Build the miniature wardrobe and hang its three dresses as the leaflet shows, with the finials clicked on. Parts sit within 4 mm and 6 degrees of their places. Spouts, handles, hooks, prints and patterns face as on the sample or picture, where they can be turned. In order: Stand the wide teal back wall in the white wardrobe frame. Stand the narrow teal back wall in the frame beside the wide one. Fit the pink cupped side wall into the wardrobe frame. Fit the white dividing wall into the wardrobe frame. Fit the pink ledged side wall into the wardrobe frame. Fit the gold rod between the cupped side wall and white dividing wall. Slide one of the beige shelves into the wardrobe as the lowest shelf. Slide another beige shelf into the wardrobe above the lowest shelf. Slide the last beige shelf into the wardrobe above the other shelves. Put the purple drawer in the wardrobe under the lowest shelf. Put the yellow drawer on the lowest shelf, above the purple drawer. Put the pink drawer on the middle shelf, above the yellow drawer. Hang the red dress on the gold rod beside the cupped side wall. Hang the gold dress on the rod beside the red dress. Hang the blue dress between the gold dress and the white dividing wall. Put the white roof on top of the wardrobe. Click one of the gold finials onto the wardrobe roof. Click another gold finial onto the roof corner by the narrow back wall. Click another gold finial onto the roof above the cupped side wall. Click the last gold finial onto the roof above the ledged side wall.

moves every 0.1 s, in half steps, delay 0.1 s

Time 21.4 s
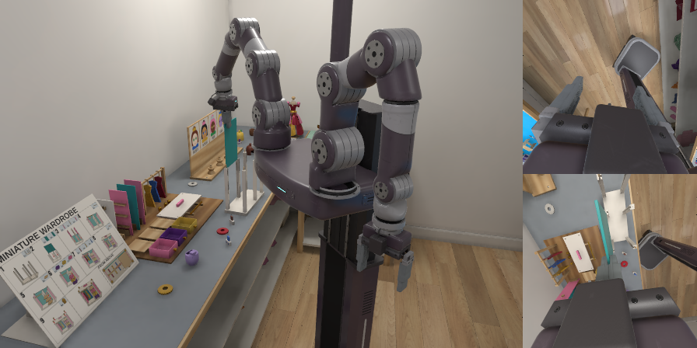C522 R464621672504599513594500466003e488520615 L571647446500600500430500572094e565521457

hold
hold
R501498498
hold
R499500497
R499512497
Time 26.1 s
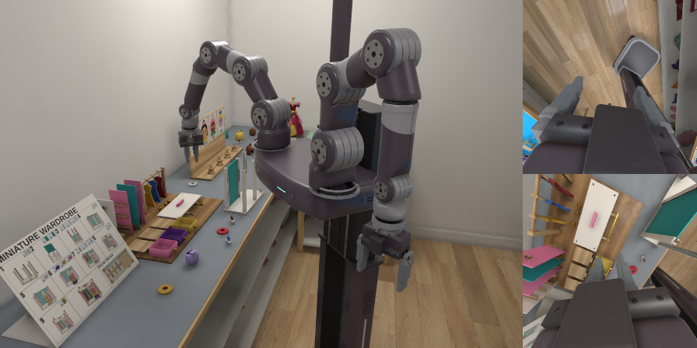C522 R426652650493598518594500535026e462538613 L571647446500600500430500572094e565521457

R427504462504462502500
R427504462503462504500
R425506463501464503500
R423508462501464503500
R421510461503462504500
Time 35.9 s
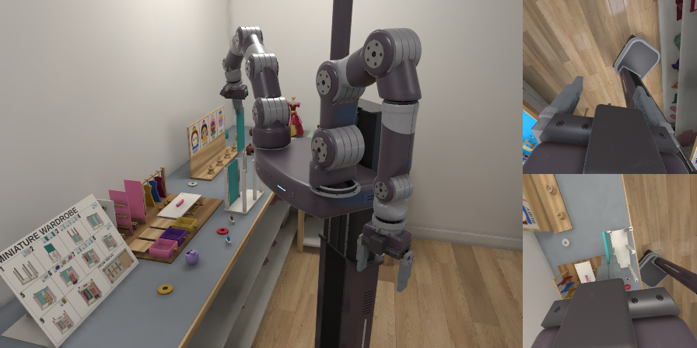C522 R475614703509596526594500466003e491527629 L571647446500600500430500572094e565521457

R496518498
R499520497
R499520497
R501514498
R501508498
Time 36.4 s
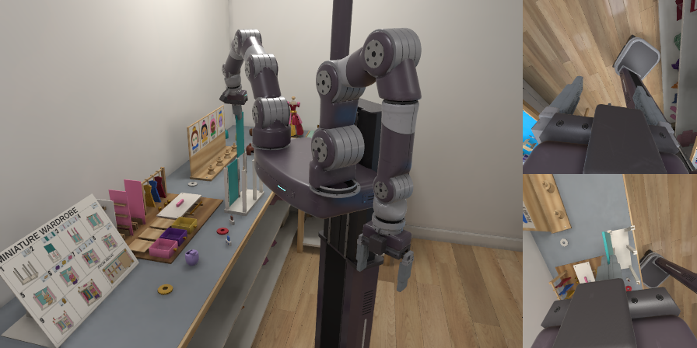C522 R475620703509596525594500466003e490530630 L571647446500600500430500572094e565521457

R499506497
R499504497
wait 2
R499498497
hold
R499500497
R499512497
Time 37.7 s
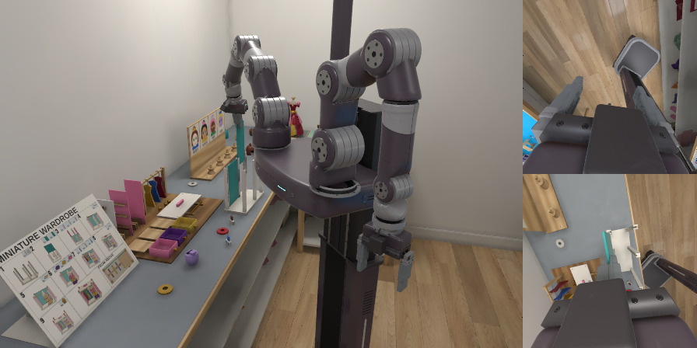C522 R475632703509596525594500466003e488536634 L571647446500600500430500572094e565521457

R499578497
R499578497
R498578499
R497576501
R498570499
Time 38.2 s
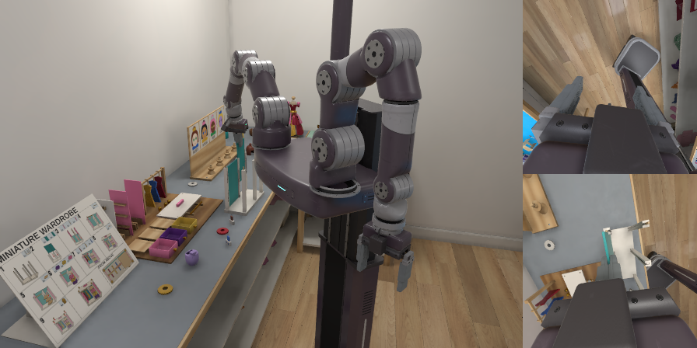C522 R475654703509596525594500466003e486550641 L571647446500600500430500572094e565521457

R501560498
R500542500
R498526499
R499514497
R499506497
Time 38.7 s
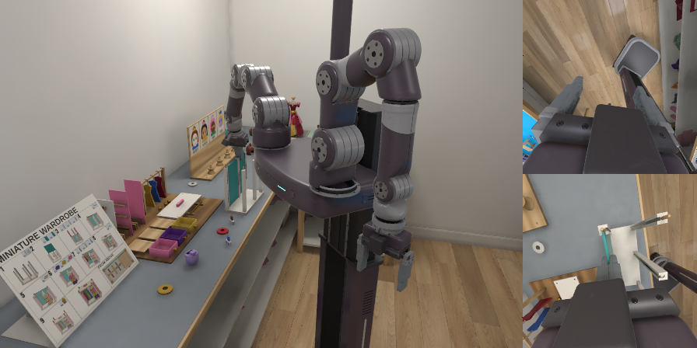C522 R475669703509596525594500466003e485561644 L571647446500600500430500572094e565521457

R498502499
hold
hold
R499500497500500500517
hold
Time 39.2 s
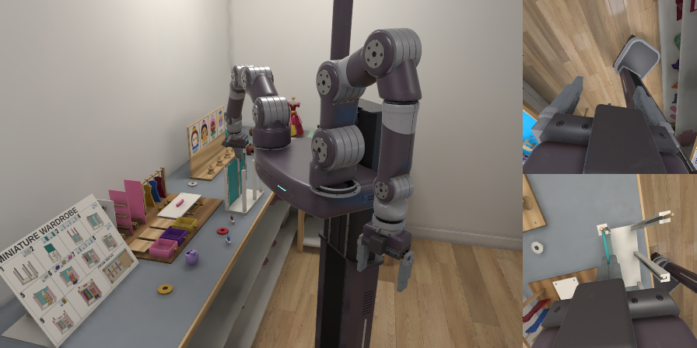C522 R475670703509596525594500466003e485562644 L571647446500600500430500572094e565521457

hold
hold
hold
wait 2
R499484497
R499466497
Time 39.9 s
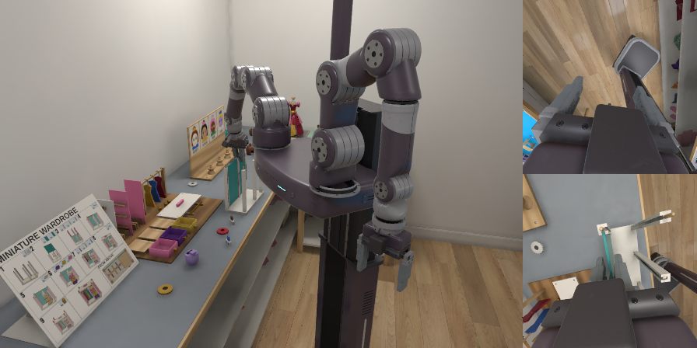C522 R475670703509596525594500466020e485562644 L571647446500600500430500572094e565521457

R497450496500498500500
R493440492500496500500
R476444481500490500500
R460456468500480500506
R443462457500472500500
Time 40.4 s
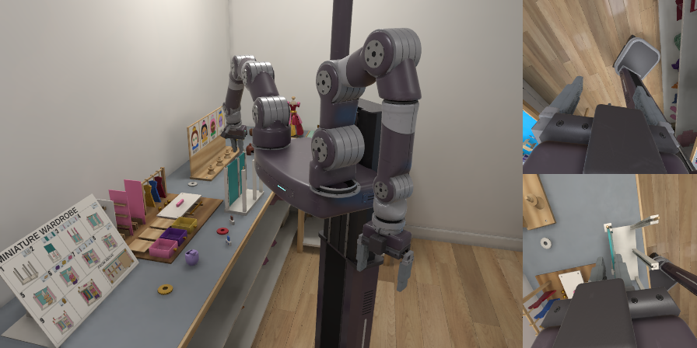C522 R473658701508596526595500470020e485551640 L571647446500600500430500572094e565521457

R429462450500468500500
R420466445498464499500
R417472443498462499500
R415478442500462500500
R412486443500462500500
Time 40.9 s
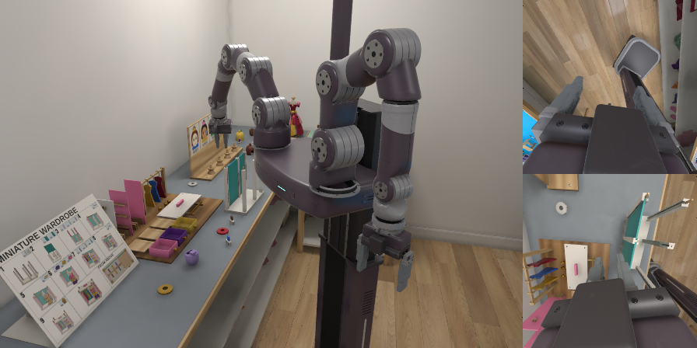C522 R454648688500596527600500501026e477541631 L571647446500600500430500572094e565521457

R411494442497462501500
R411500442497464501500
R410504444500462500500
R407508445500462500500
R408510443499462502500
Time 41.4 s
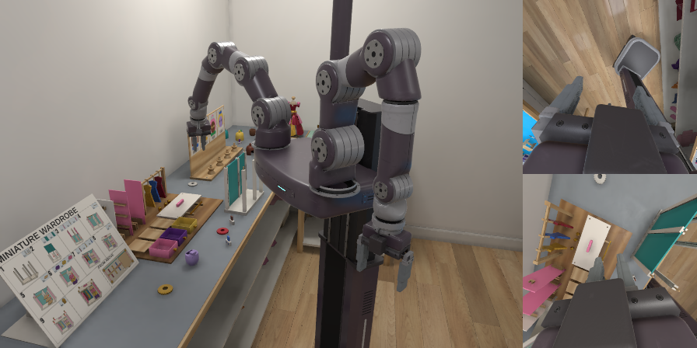C522 R430647673491596526593499536026e467539622 L571647446500600500430500572094e565521457

R408512443499462502500
R410514444499462502500
R410516444499462502500
R411518442499462502500
R412518443499462502500
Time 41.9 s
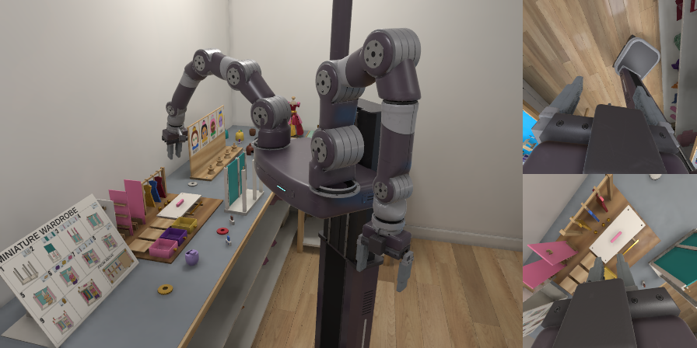C522 R405650658483596521575499566026e455545616 L571647446500600500430500572094e565521457

R417522443499462502500
R419524444499462502500
R422526446499462502500
R427526449501464503500
R442522456501470503500
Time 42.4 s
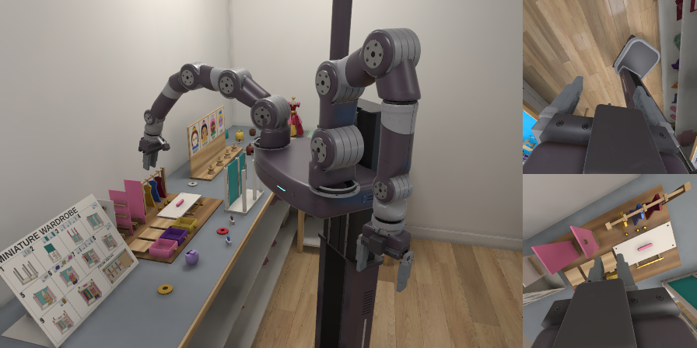C522 R383657643477596513547500588026e444557610 L571647446500600500430500572094e565521457

R455518465499476502500
R470510475499484502500
R483506485499490502500
R489502492499494502500
R494502495
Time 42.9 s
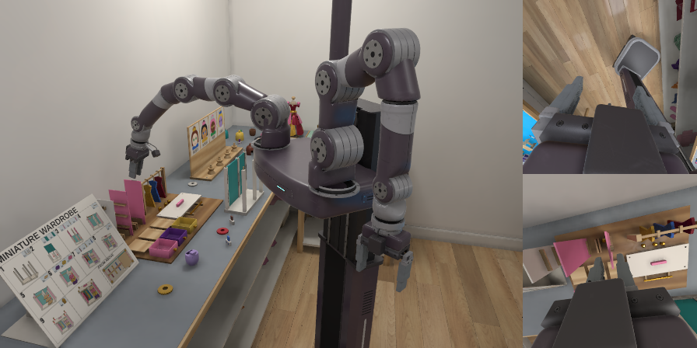C522 R371661634474596508529500596026e439566606 L571647446500600500430500572094e565521457

hold
hold
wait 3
R504498500
R506498501
hold
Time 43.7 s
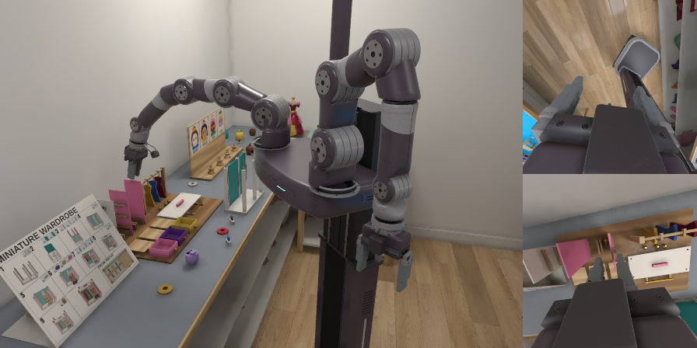C522 R371662634473596507528501596026e439567606 L571647446500600500430500572094e565521457

hold
hold
R500510500500498500500
R497524501
R496532503
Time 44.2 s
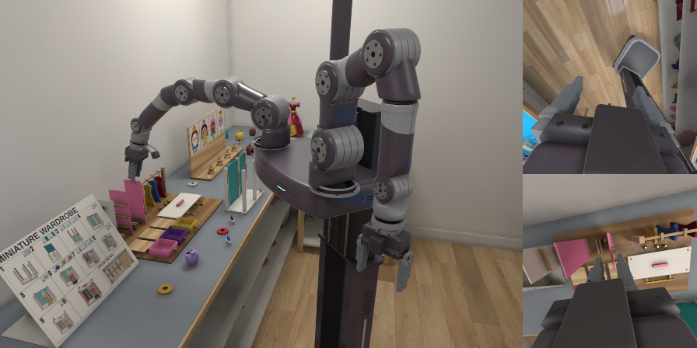C522 R371664634473596507527501596026e439568606 L571647446500600500430500572094e565521457

R496532503502500501500
R497526501
R500518500
R503512499
R501506498
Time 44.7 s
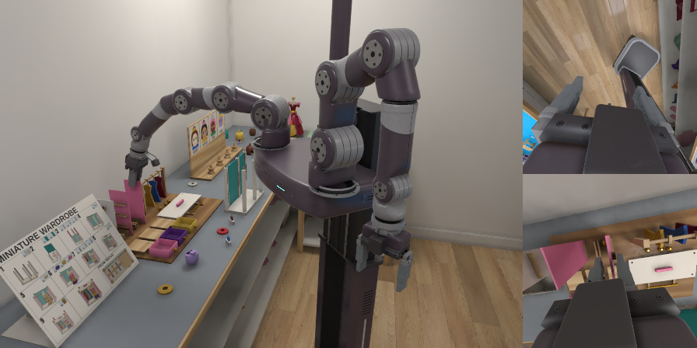C522 R370671634473596507527500596026e438576607 L571647446500600500430500572094e565521457

hold
hold
R503498499500500500474
hold
hold
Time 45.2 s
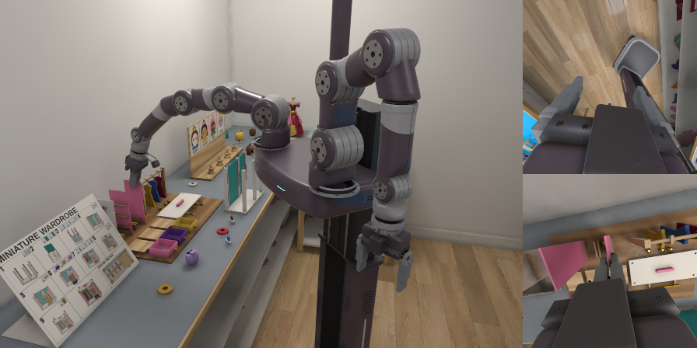C522 R370672634473596507527500596003e438577607 L571647446500600500430500572094e565521457

hold
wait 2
R500486500
R502470501
R504454500
R511444501
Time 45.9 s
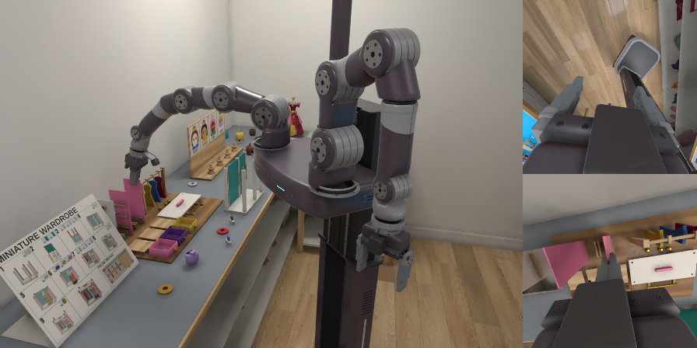C522 R370669634473596507527501596003e438574607 L571647446500600500430500572094e565521457

R526446507
R545454512500500500500
R567456519
R581454522
R589450524
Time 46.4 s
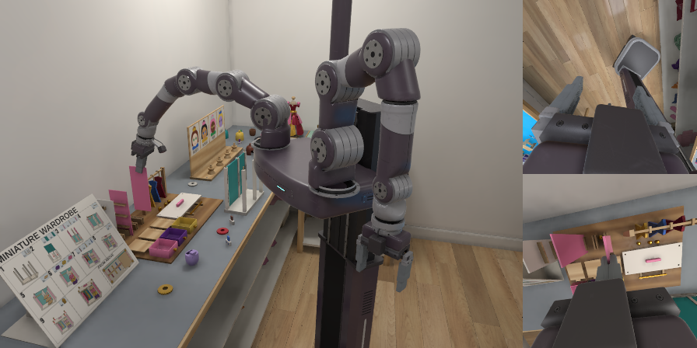C522 R379656637472596507527500596003e443557608 L571647446500600500431500572094e565521457

R591448525
R591448525499502497500
R591448525
R591448525
R592448523
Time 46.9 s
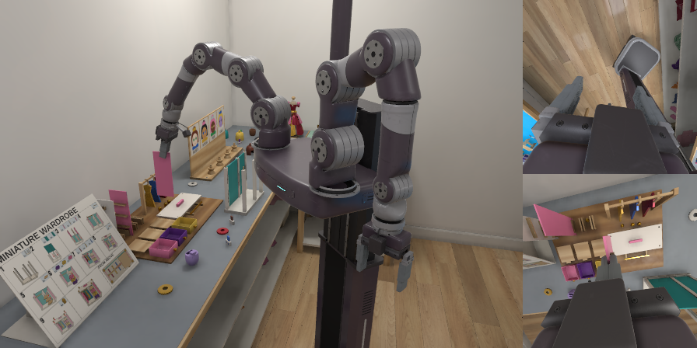C522 R403642644473596508528500596003e459537611 L571647446500600500430500572094e565521457

R592448523501502498500
R590446522
R591446520
R590446518498502499500
R589446515
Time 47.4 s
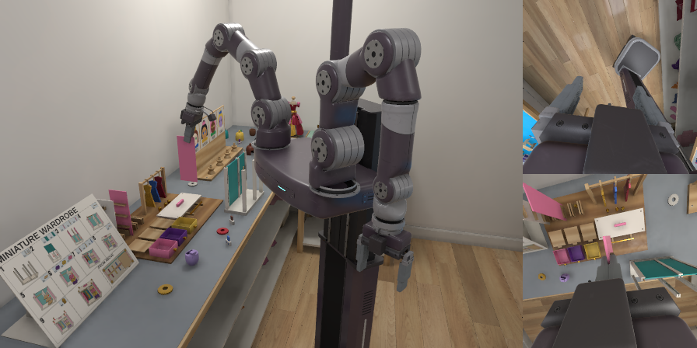C522 R427628651473596508529500596003e477522610 L571647446500600500430500572094e565521457

R590446513501502498500
R593448512501504498500
R594452510
R594466515499504497500
R590482518
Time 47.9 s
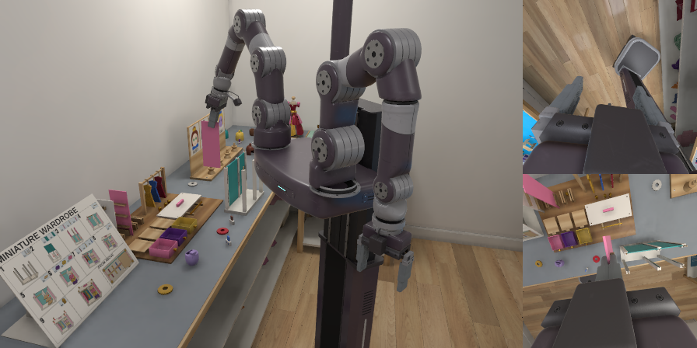C522 R452614655472596509531500595003e494512603 L571647446500600500430500572094e565521457

R576498519499502497500
R558508519
R538510513500502500500
R523506508500502500500
R513502505
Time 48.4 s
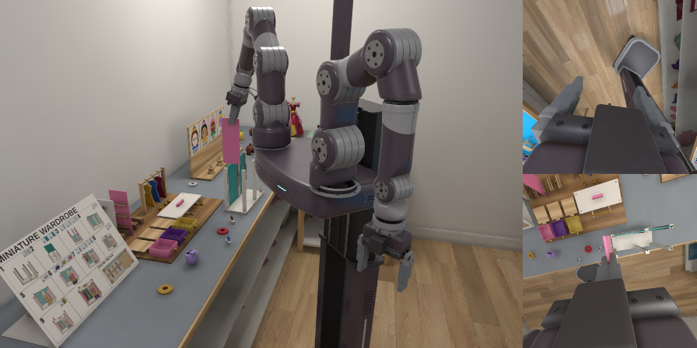C522 R471613660473596509533501594003e501511604 L571647446500600500430500572094e565521457

R508500502
hold
hold
hold
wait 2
R496500500
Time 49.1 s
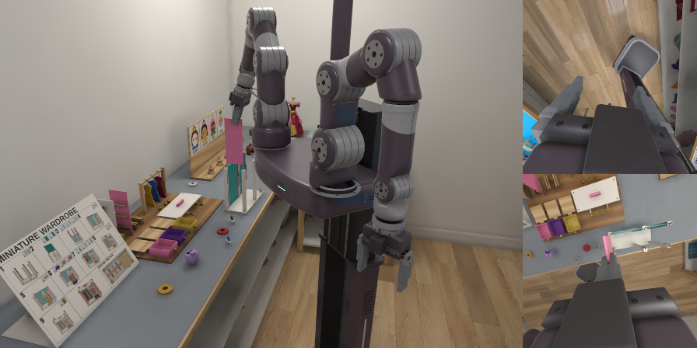C522 R473613660473596509533501594003e502512604 L571647446500600500430500572094e565521457

hold
hold
hold
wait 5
R496506498500502500500
R496516498
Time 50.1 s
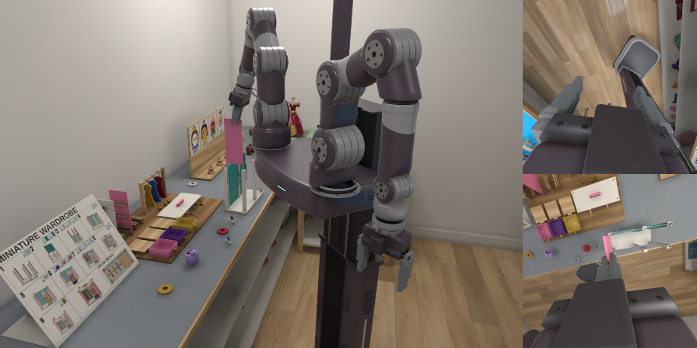C522 R473614661473596509533501594003e502512604 L571647446500600500430500572094e565521457

R498518499
R500516500
R498512499
R498508499
hold
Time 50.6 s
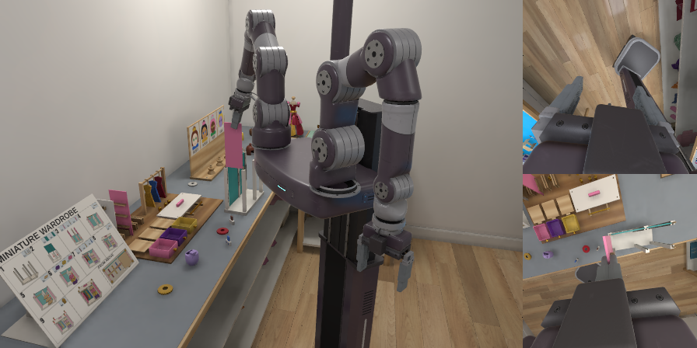C522 R473618661473596509534501594003e501514607 L571647446500600500430500572094e565521457

R498500499502500501500
hold
R498498499
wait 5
R498504499
R497508501
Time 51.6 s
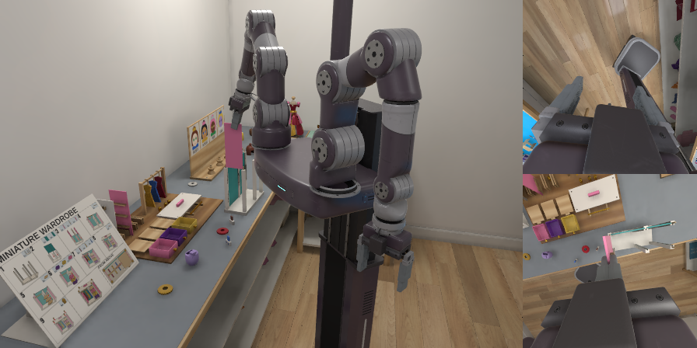C522 R473619661473596509534500594003e501514607 L571647446500600500430500572094e565521457

R497508501
R498508499
R498508499
R498506499
hold
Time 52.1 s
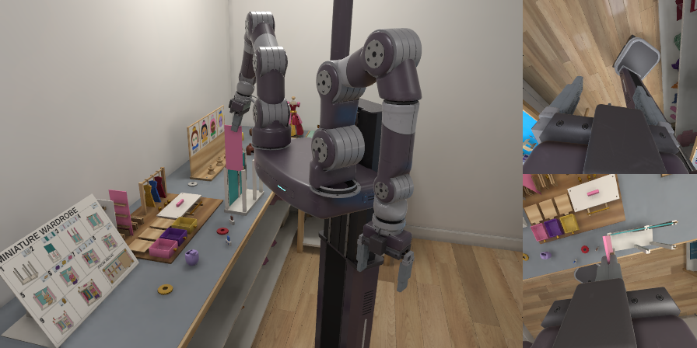C522 R473621661473596509534500594003e500515608 L571647446500600500430500572094e565521457

hold
hold
R498512499
R498528499
R497548501
R497564501
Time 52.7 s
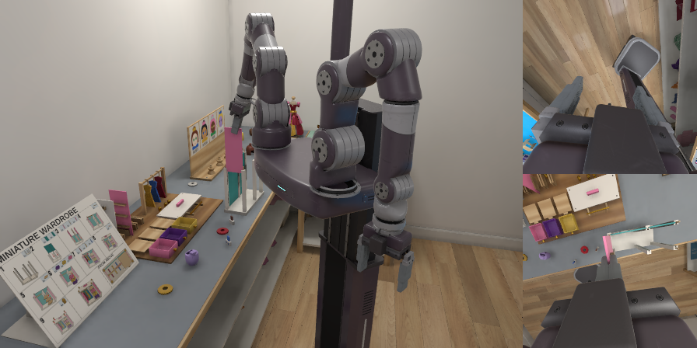C522 R473624661473596509534500594003e500517610 L571647446500600500430500572094e565521457

R497572501
R497576501
R498576499
R498576499
R497578501
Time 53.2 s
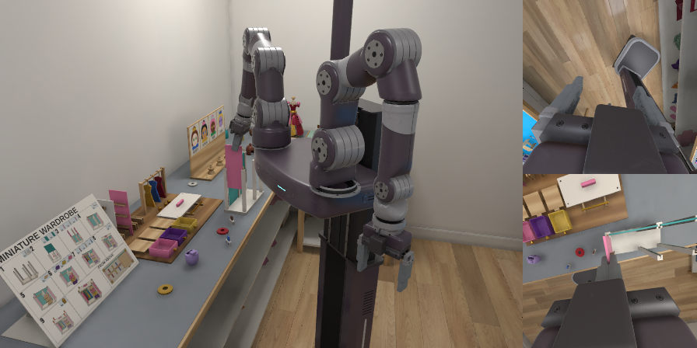C522 R473645661474596509534500594003e497529621 L571647446500600500430500572094e565521457

R497576501
R497570501
R498560499
R500542500
R500526500
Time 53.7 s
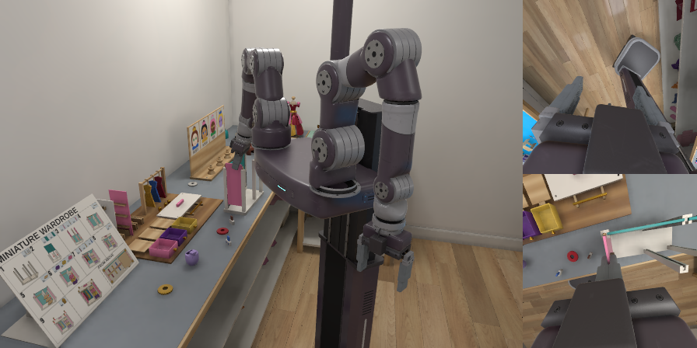C522 R473665661474596509534500594003e496546627 L571647446500600500430500572094e565521457

R498516499
R498508499
hold
hold
R498500499500500500517
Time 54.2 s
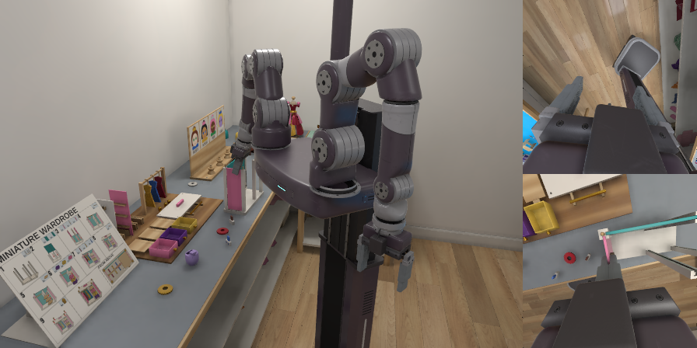C522 R473670661474596509534500594003e496550627 L571647446500600500430500572094e565521457

hold
hold
hold
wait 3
R499484497
R499468497
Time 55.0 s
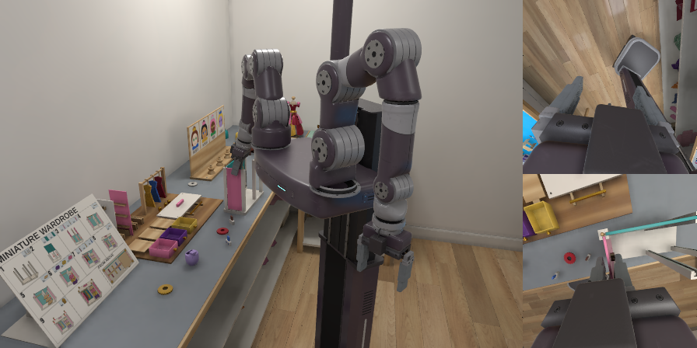C522 R473670661474596509534500594020e496550627 L571647446500600500430500572094e565521457

R497452496
R492442494
R473448483499498502500
R451462472497498501500
R432468462495496502500
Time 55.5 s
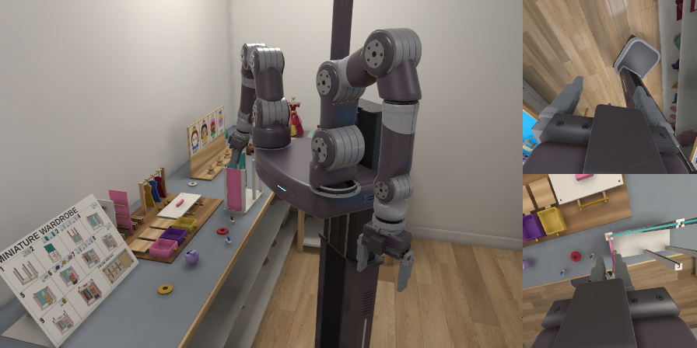C522 R470657659473596509534500594020e495540623 L571647446500600500430500572094e565521457

R416468454495496502506
R410468448496496503500e449470476 Le499500502
R406470447496494503500
R403476443495494502500
R404484441495494502500
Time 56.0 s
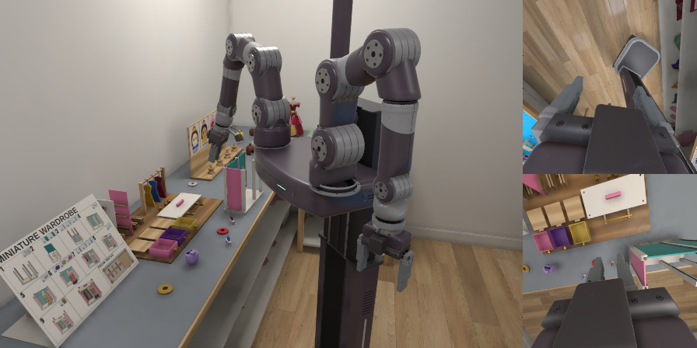C522 R448649647472596505530504595026e482531617 L571647446500600500430500572094e565521457

R404488441496496500500
R405492439
R405498439497496501500
R406504438498496499500
R406506438498496499500
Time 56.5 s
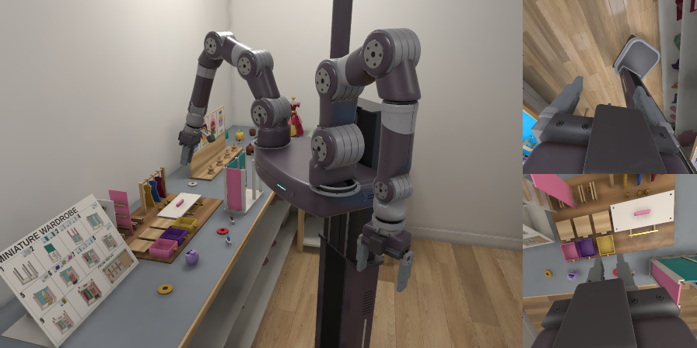C522 R423647631473596502527506596026e466530609 L571647446500600500430500572094e565521457

R406510438498496499500
R408512439
R407514440500500500500
R407516440503500499500
R407518440
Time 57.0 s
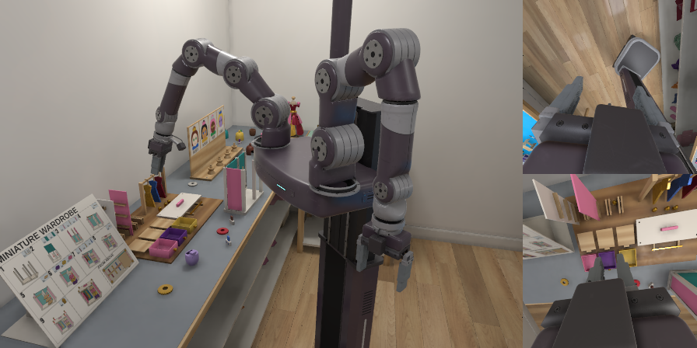C522 R397650614475597500525506597026e449536599 L571647446500600500430500572094e565521457

R410520439502500501500
R411524442503502504500
R410526444504502505500
R415526447504502505500
R427522453504502505500
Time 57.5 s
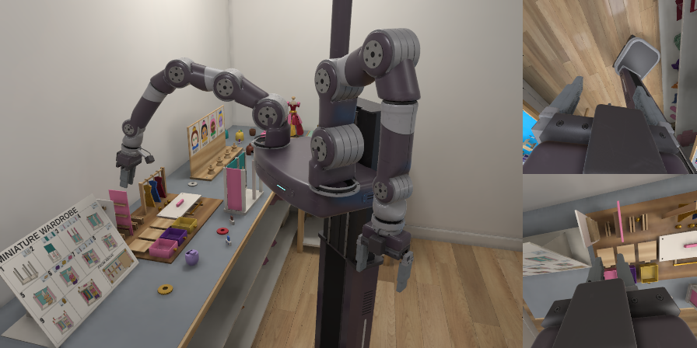C522 R372657597475597504526503597026e436551587 L571647446500600500430500572094e565521457

R442518463
R461512475503502504500
R478508486
R488502494
R493502496
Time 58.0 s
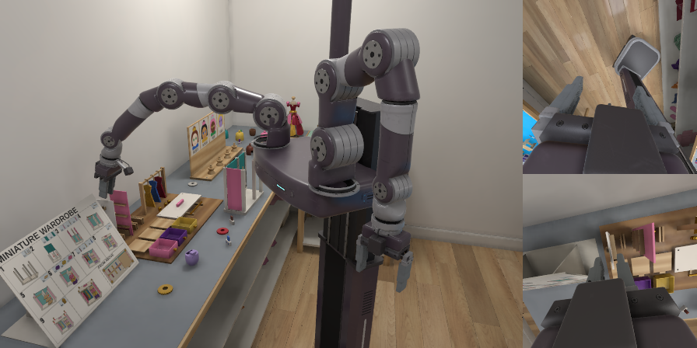C522 R359661588473596507527501596026e431565580 L571647446500600500431500572094e565521457

hold
hold
hold
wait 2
R504496502
R505496503
